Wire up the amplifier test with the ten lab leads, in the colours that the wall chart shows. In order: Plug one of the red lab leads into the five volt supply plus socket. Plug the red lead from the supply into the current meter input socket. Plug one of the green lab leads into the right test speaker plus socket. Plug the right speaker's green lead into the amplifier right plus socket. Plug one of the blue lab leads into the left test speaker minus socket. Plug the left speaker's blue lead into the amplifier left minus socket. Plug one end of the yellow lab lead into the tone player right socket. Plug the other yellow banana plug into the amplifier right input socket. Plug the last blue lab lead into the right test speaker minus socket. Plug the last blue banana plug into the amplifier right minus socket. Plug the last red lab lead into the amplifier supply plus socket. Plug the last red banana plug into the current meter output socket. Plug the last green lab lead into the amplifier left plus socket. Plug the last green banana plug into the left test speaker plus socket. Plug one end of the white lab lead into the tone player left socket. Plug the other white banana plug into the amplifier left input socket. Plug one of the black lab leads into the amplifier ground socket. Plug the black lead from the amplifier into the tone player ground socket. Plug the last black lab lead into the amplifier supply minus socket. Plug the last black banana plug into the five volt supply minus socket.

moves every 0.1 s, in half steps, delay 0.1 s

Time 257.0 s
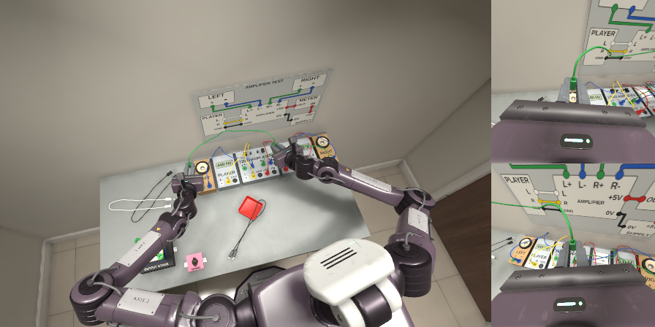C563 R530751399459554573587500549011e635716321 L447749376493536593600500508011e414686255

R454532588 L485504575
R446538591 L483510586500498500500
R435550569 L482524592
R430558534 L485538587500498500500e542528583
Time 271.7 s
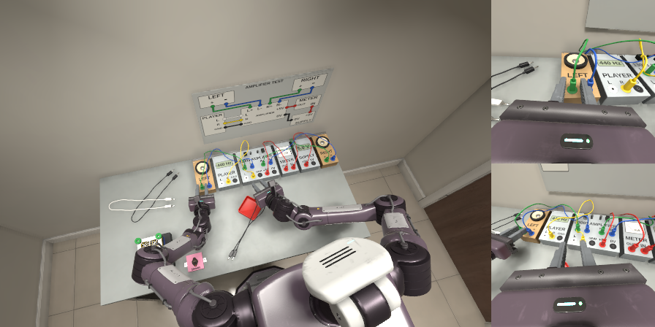C563 R514780368459555573587500549026e622727319 L451804375488536593599500513027e433717276

R523498508 L518488460
R534498513 L528480450
R555500524 L547472442498502500500
R572500535 L569464444496506501500
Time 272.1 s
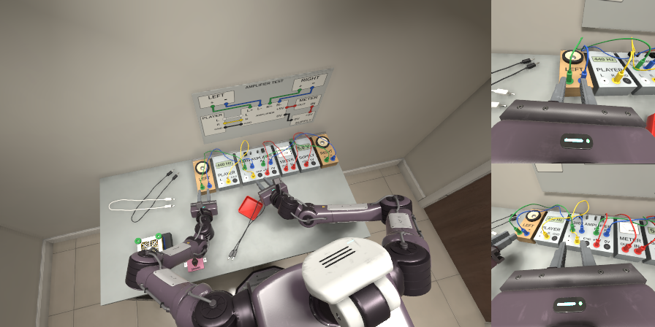C563 R519780370459555573587500549026e626726319 L455802368488536592599500513027e430715273

R585498543 L592458469491514503500e487488490
R592500548 L609460504488520502500
R588500548 L609466543488522500500
R580500544 L601476570488522500500
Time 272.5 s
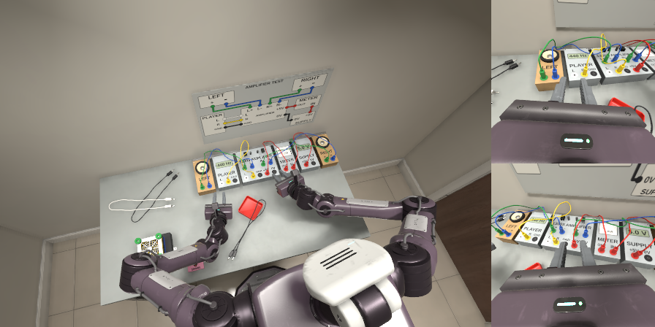C563 R539780381459555573587500549026e640718315 L477793362498543590600502501027e427712271

R569498539 L586490586488522500500
R562498534 L573498594488522500500
R553498526 L556506595488522500500
R543498521 L543514589490520500500
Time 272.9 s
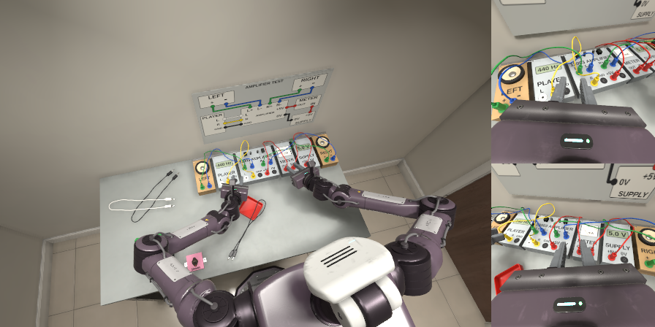C563 R554781389459555573587500549026e648711312 L495791382513551585599502484027e434711283

R530498515 L529518575492518499500
R517498509 L519516560492516499500
R508498503 L510512542494512501500
L504510527496508499500
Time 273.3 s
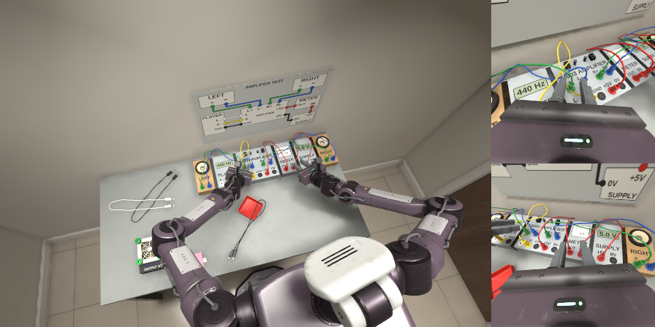C563 R560781393459555573587500549026e651708311 L502795399523556579596500472027e445712293

L500506514498504500500
L501502506
hold
L498500498
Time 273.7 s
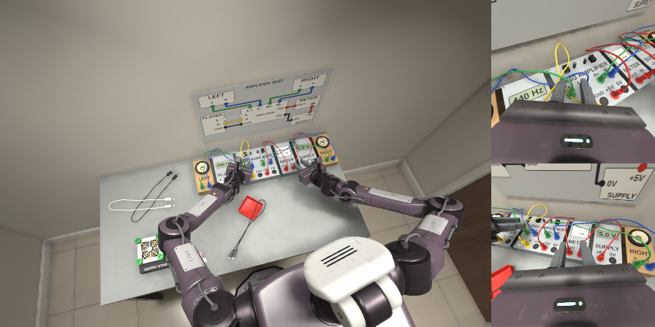C563 R560781393459555573587500549026e651708311 L502797402525557578595500469027e449713296

hold
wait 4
R495498495 L497498495
hold
hold
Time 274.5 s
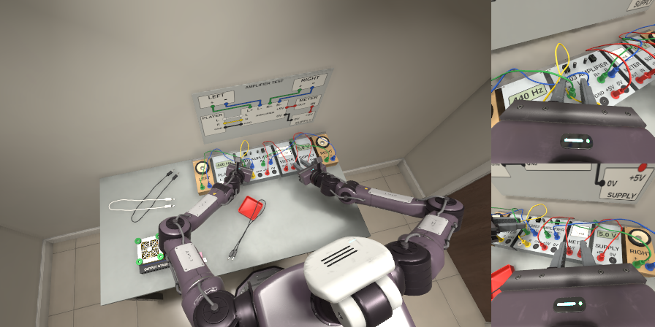C563 R560781393459555573587500549026e651708311 L502797402525557578595500469027e449713296

hold
L498506498
L498516498
L499522496
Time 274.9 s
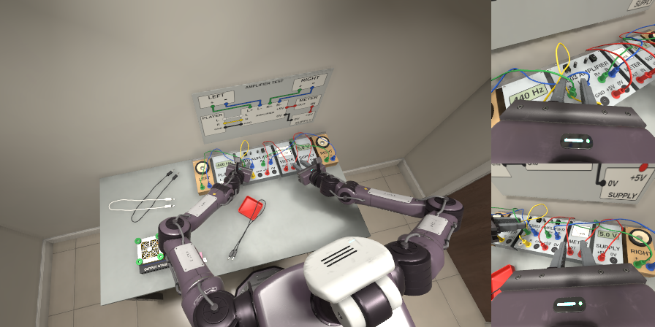C563 R560781392459555573587500549026e651708311 L502798402525557578595500469027e449713296

L498524498
L498520498
L499516496
L497508495
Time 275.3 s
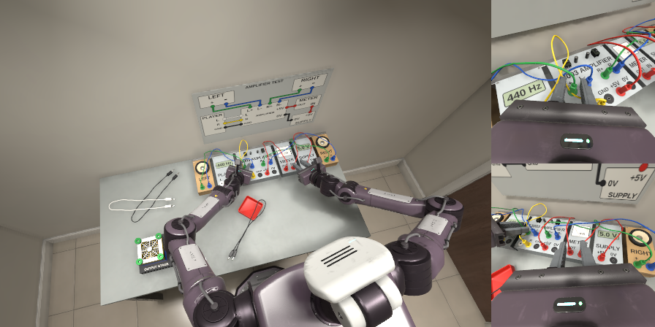C563 R560781392459555573587500549026e651708311 L502803402525558578595500469027e452716296

hold
L499500496
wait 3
L499498496500500498473
hold
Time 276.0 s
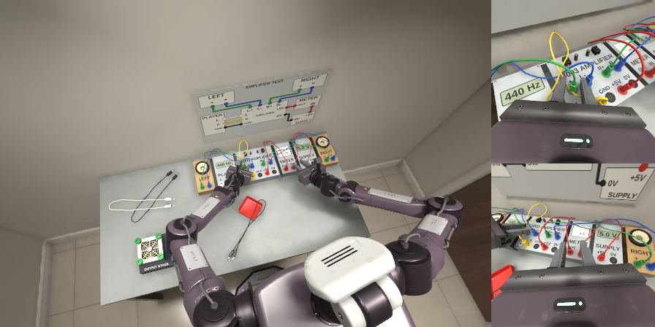C563 R560781392459555573587500549026e651708311 L502805402525558578595501469027e453717296

hold
L498498498
L498498498502500500500
hold
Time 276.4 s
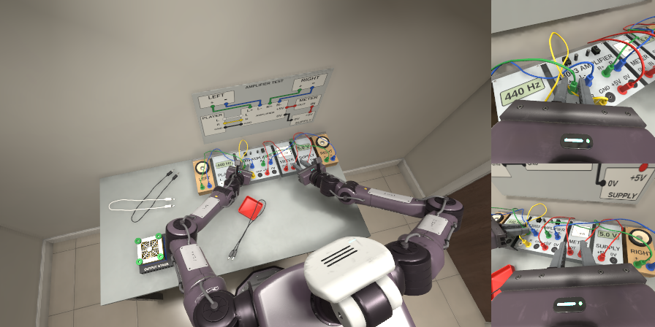C563 R560781392459555573587500549026e651708311 L502804402526558577595500469014e453717296

hold
hold
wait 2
L496496497
L496492497
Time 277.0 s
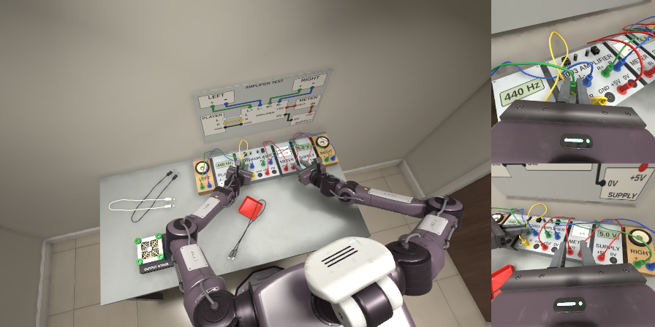C563 R560781392459555573587500549026e651708311 L502804402525558578595501469011e453717296

L496484497
L496476497
L496464497
L496454497e485476506
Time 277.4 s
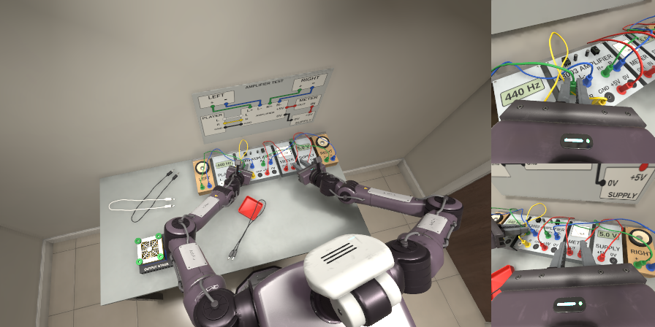C563 R560781393459555573587500549026e651708311 L502804402525558577595500468011e452716296

L498444498
L501448496
L502442500
L500432502
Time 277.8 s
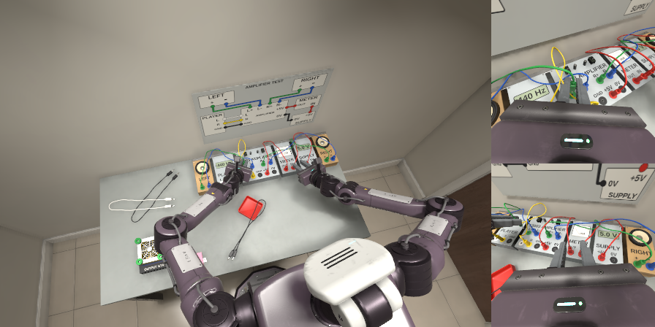C563 R560780392459555573587500549026e651708311 L501792401525557578595501469011e447710296

L498426498
L499428492
L496436483
L494446475
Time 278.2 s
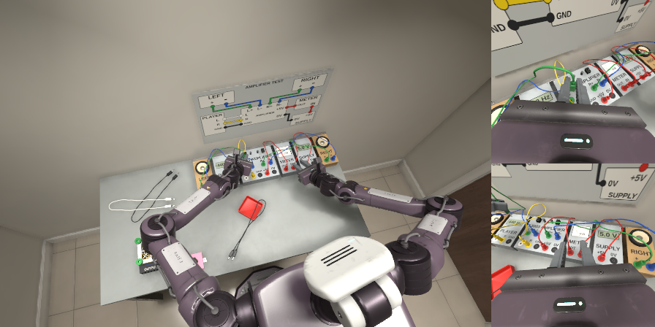C563 R560781393459555573587500549026e651708311 L501779401525557578595501469011e440703295

L489462464
L486478455
L484492455
L488502460
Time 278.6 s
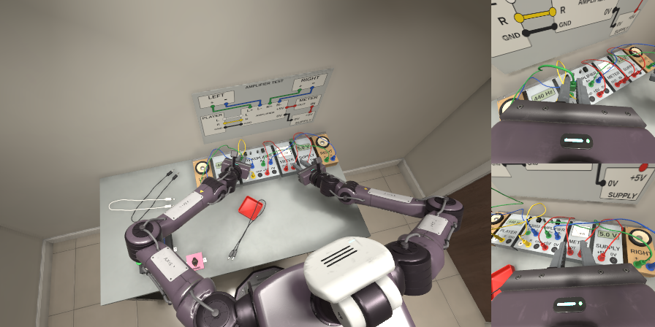C563 R560781392459555573587500549026e651708311 L499770393525557578595500469011e433698289

L490506470
L495506481
L498502490
L499500496
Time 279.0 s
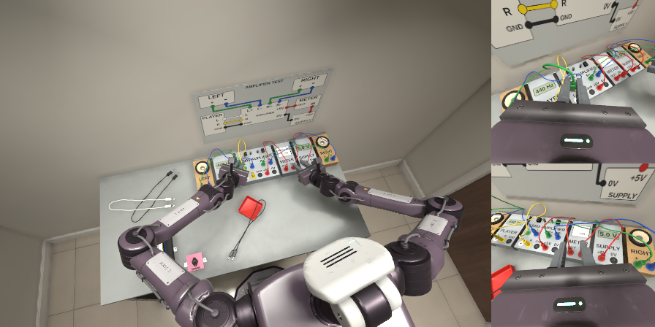C563 R560781392459555573587500549026e651708311 L497771387525557578595500469011e429698285

hold
hold
hold
hold
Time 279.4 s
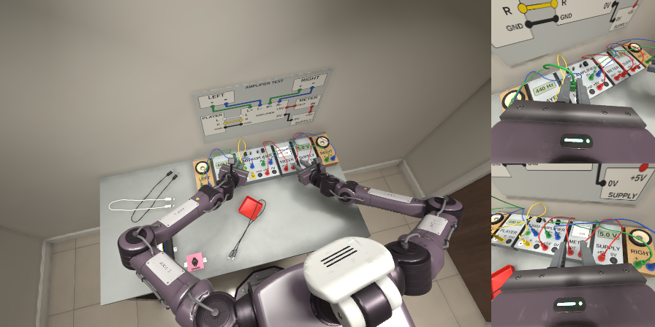C563 R560781392459555573587500549026e651708311 L497772387525557578595500469011e429698285

hold
hold
hold
hold
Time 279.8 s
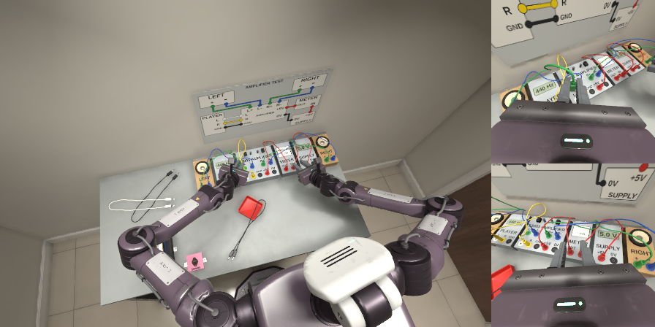C563 R560781392459555573587500549026e651708311 L497771387525557578595500469011e429698285

hold
hold
hold
hold
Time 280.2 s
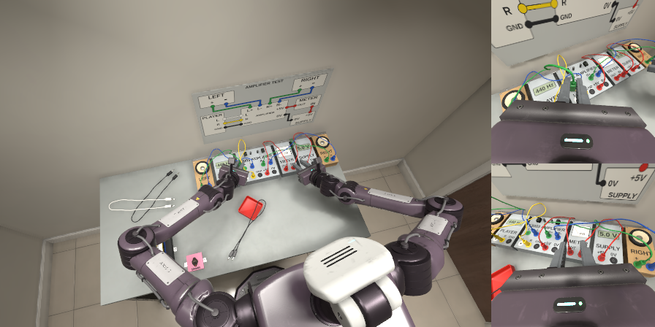C563 R560781392459555573587500549026e651708311 L497771387525557578595500469011e429698285

hold
hold
hold
hold
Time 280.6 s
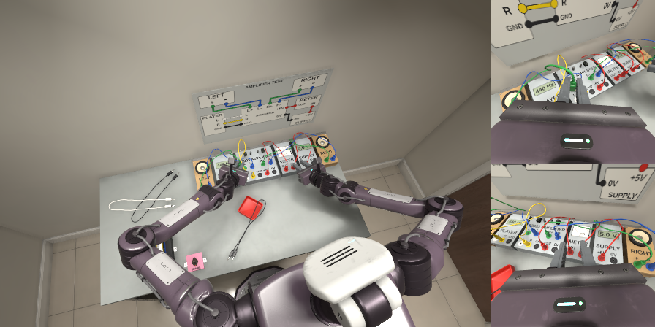C563 R560781392459555573587500549026e651708311 L497771387525557578595500469011e429698285

hold
L500514502502500498500
L501530506505500497500e516516515
L502546512504500499500
L503556521
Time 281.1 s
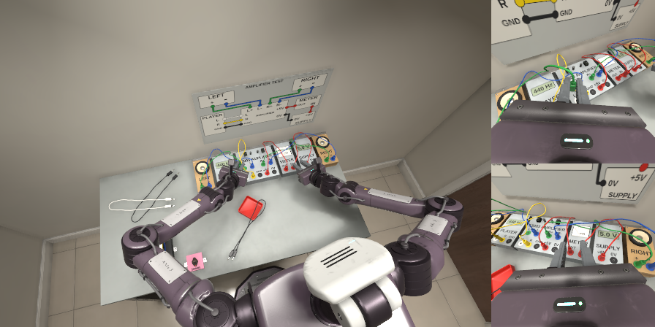C563 R560781392459555573587500549026e651708311 L497776389526556579595500469011e430699286

L502568527
L500572528
L500564524
L499554518
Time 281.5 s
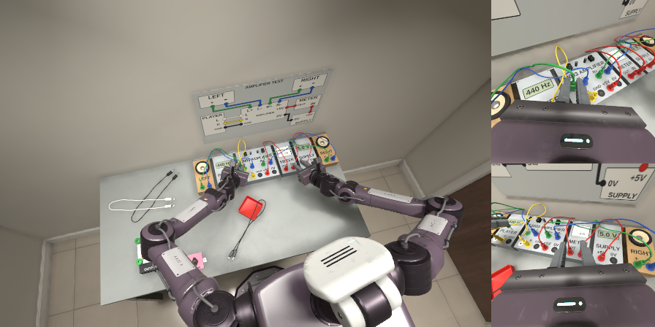C563 R560781392459555573587500549026e651708311 L498792395526555579595500469011e439707291

L499540510
L499526504
L500514500
L504506501
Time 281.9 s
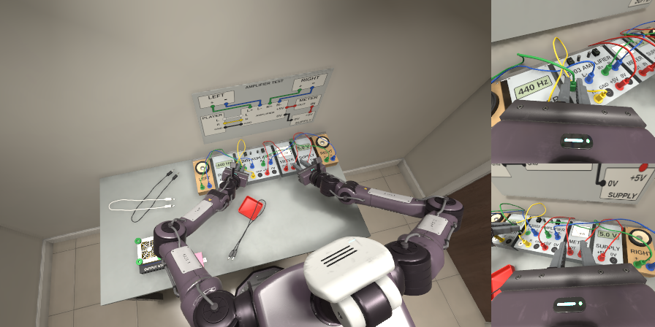C563 R560781392459555573587500549026e651708311 L498800398526555579595500469011e446713293

L510502501
L516500502
L520500503
L526498502
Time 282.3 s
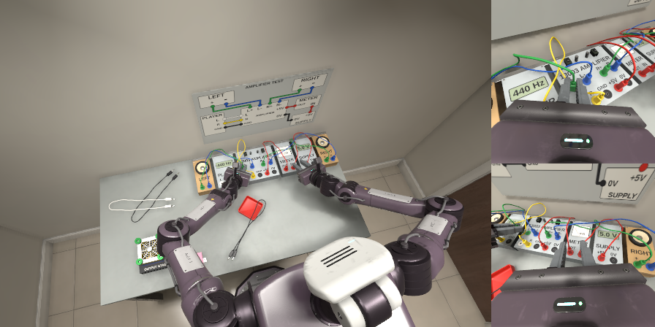C563 R560781392459555573587500549026e651708311 L501801399526555579595500469011e448715294

L526498502
L524498504
L520498503
L514498500
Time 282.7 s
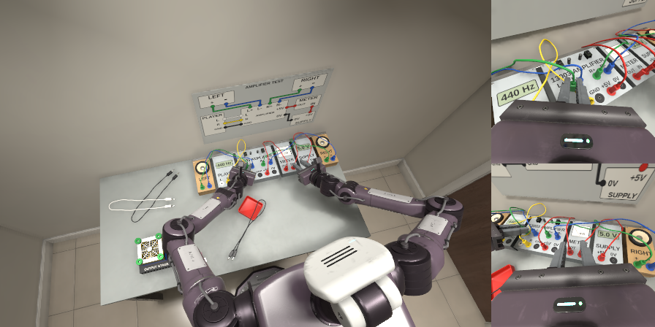C563 R560781392459555573587500549026e651708311 L506801400526555579595500469011e451716296

L509496497
L505492497
L497486495
L490482497
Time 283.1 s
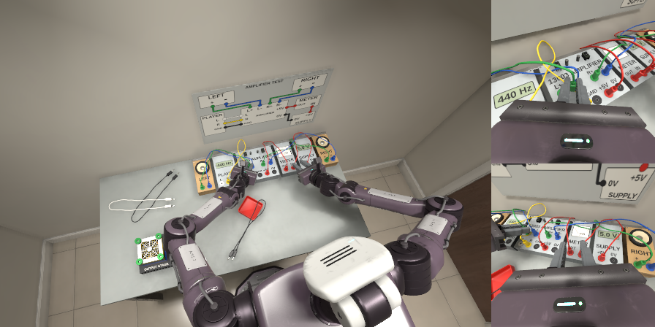C563 R560781392459555573587500549026e651708311 L508800400526555579595500469011e452716296

L482484499
L475490502
L477496505
L483498504
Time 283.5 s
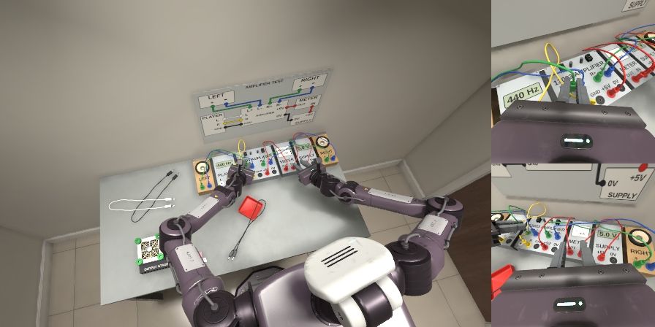C563 R560781392459555573587500549026e651708311 L504798401526555579595500469011e449714296

L488498500
L494498499
hold
hold
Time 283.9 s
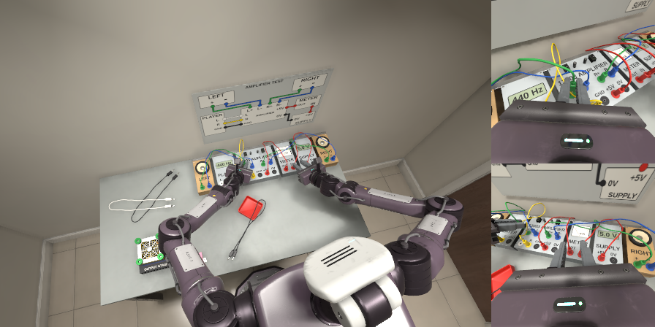C563 R560781392459555573587500549026e651708311 L502798402526555579595500469011e449714295

hold
L504500501
L509504505
L509508505
L506510503
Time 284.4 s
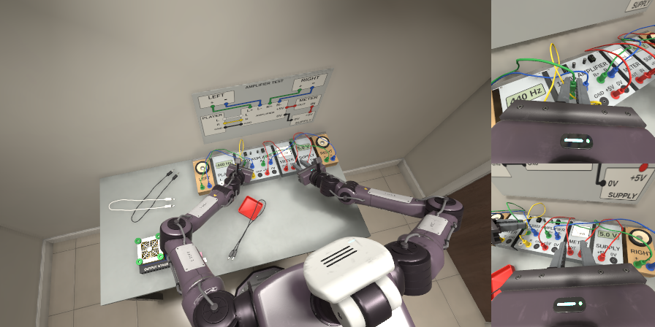C563 R560781392459555573587500549026e651708311 L503798402526555579595500469011e450714296

L502508500
L497506495
L489502490
L482500485
